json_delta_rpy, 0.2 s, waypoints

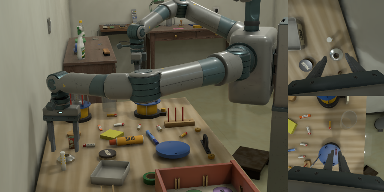R 587 1 146, 0 0 -100, 31 -95 0, 17. L 637 589 51, 0 0 -100, 95 30 0, 78. Base. Camera -194 1785 688, 37 -88 -30, -92 -38 -3

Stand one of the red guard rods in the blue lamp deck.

{"right": {"position": {"x": 0.2, "y": 0.0, "z": 0.1}, "rotation": {"roll": 0.1, "pitch": -0.1, "yaw": 0.0}}, "left": {"position": {"x": 1.0, "y": -2.0, "z": -18.9}}}
